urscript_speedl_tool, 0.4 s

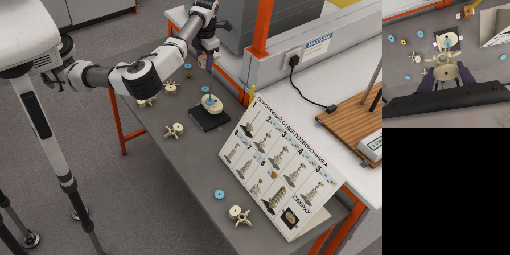R 52 875 1094, 0 100 0, 53 0 -85, 53. Base. Camera 1171, 0 75 66, 100 -1 0

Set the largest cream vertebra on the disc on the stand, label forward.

speedl(in_tool([0.053, 0.030, 0.026, 0.00, 0.00, -0.01]), a=5)
rq_move(134)
set_base([0.000, 0.000, 0.000])
